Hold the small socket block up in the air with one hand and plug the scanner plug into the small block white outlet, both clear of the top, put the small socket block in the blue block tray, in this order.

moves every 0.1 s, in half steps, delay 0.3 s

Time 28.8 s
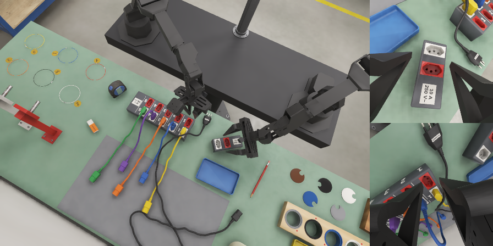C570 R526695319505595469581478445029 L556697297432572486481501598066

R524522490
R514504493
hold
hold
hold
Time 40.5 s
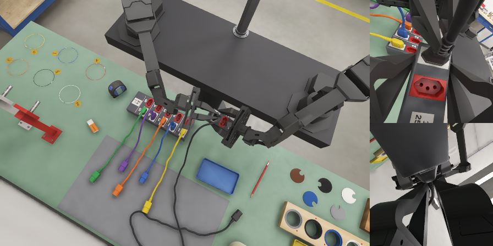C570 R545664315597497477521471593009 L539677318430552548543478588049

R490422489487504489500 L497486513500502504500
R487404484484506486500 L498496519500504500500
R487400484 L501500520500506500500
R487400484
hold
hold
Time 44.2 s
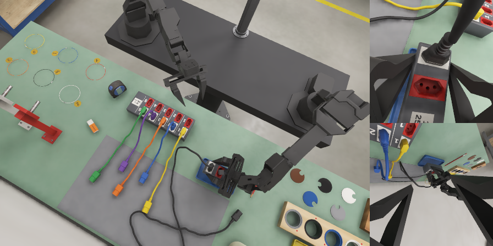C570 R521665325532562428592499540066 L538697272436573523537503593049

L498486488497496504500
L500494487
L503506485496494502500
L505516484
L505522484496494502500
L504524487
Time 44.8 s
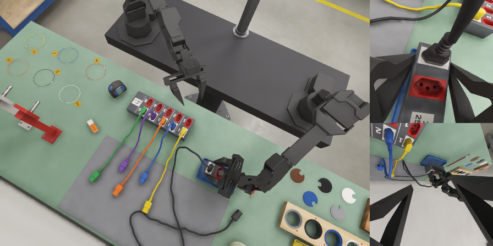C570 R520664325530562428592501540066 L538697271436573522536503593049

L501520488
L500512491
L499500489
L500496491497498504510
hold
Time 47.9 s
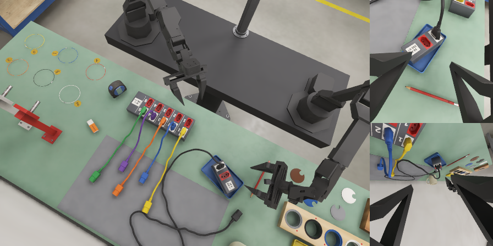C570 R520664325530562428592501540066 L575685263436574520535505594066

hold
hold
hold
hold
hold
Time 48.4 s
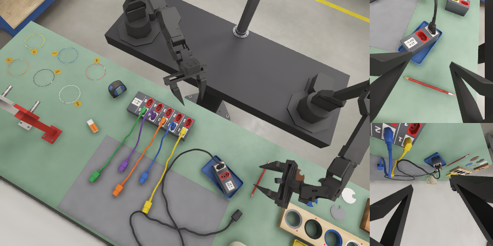C570 R520664325530562427592501540066 L579683264436574521535505593066

hold
hold
hold
hold
hold
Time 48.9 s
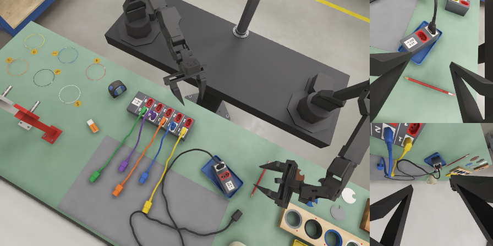C570 R520664325530562427592501540066 L579683264436574521535505593066

hold
hold
hold
hold
hold
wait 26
done
